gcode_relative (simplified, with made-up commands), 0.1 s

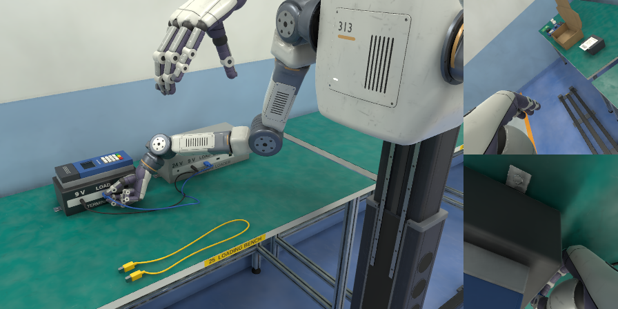R 454 -614 43, 97 -20 -14, -12 13 -98, 2, tips 13 38 124, 25 55 125, 5 55 125, -10 43 56, -22 42 51. L 449 -44 526, 0 0 -100, -100 0 0, 96, tips 15 12 123, 21 -106 124, 4 -106 125, -13 -107 122, -28 -104 102. Base. Camera 742 471 677, -51 -75 -43, -82 57 -1

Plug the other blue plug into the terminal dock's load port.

T1 G91 G1 X0.2 Y-2.3 Z0.5 A0.0 B0.0 C0.0 S0.0
